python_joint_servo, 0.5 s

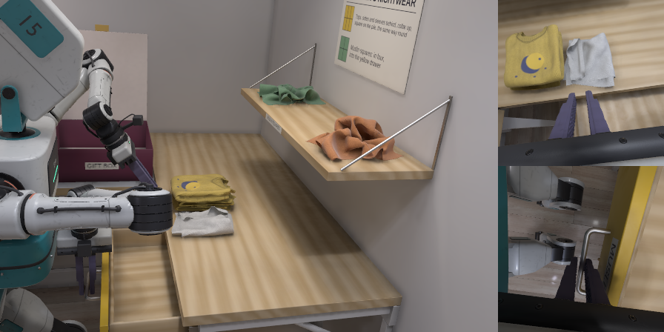R joints 97 15 -110 138 -99 74 -147, 216 -54 710, 1 -1 -100, 100 1 1, 15. L joints 134 38 -107 140 -95 77 -79, 395 127 913, 57 0 -82, 0 -100 0, 20. Torso joints 207. Base. Camera 280 -1172 1504, 27 89 -36, 96 -26 9
right.servo_j([1.685, 0.261, -1.917, 2.402, -1.736, 1.287, -2.571])
right.gripper.move(0.015)
left.servo_j([2.335, 0.665, -1.874, 2.443, -1.651, 1.345, -1.378])
left.gripper.move(0.020)
torso.move(0.207)
base.move(0.000, 0.000, 0.000)

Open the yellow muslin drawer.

right.servo_j([1.684, 0.262, -1.917, 2.402, -1.735, 1.286, -2.572])
right.gripper.move(0.014)
base.move(-0.033, 0.000, 0.000)
